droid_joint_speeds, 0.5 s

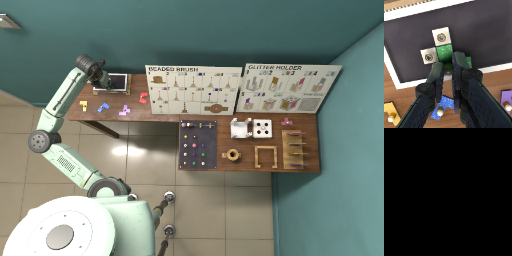R joints -55 91 78 95 -93 -101 157, 753 77 68, 0 0 -100, -29 -96 0, 9. Torso joints 607. Base. Camera 291 -312 1296, 18 -2 -98, -6 -100 1

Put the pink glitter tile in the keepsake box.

[0.00, 0.00, 0.00, 0.00, 0.00, 0.00, 0.00, 0.84, 0.000, 0.000, 0.000, 0.000]
